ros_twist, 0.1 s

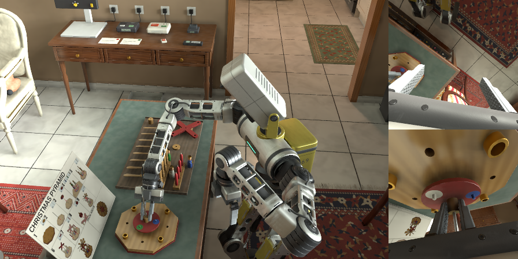R 534 -56 867, 32 56 -76, -86 50 0, 21. L 310 230 1151, 0 0 -100, 0 100 0, 110. Base. Camera 657 1003 2097, -24 -76 -60, -95 32 -2

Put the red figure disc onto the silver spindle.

right_twist: {linear: {x: 0.000, y: 0.000, z: 0.000}, angular: {x: 0.00, y: 0.00, z: 0.00}}
right_gripper: {position: 0.000}
left_twist: {linear: {x: 0.000, y: 0.000, z: 0.000}, angular: {x: 0.00, y: 0.00, z: 0.00}}
left_gripper: {position: 0.110}
cmd_vel: {linear: {x: 0.000, y: 0.000}, angular: {z: 0.00}}
